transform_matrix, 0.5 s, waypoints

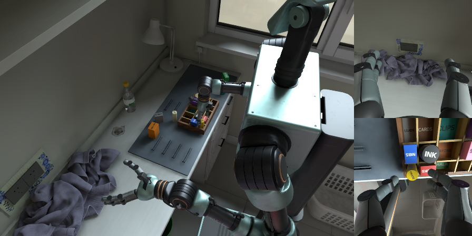R 332 -360 112, 0 -3 -100, -13 -99 2, 59, tips 0 -38 146, 12 38 147, -12 37 147. L 481 248 393, 98 0 -19, 0 -100 0, 126, tips 0 75 145, 12 -74 147, -12 -74 147. Base. Camera 143 615 1210, 22 -63 -74, -95 -31 -1
right matrix: 0.992 -0.126 0.003 0.332 -0.126 -0.992 -0.025 -0.360 0.007 0.025 -1.000 0.112; gripper: 0.059; thumb: 0.000 -0.038 0.146; index: 0.012 0.038 0.147; middle: -0.012 0.037 0.147
left matrix: 0.192 -0.003 0.981 0.481 0.002 -1.000 -0.003 0.248 0.981 0.003 -0.192 0.393; gripper: 0.126; thumb: 0.000 0.075 0.145; index: 0.012 -0.074 0.147; middle: -0.012 -0.074 0.147
base: 0.000 0.000 0.000

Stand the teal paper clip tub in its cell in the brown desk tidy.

right matrix: 0.835 -0.550 -0.003 0.306 -0.550 -0.835 -0.009 -0.557 0.002 0.010 -1.000 0.126; gripper: 0.075; thumb: 0.000 -0.047 0.145; index: 0.012 0.046 0.147; middle: -0.012 0.046 0.146
left matrix: 0.192 -0.003 0.981 0.481 0.002 -1.000 -0.003 0.246 0.981 0.003 -0.192 0.393
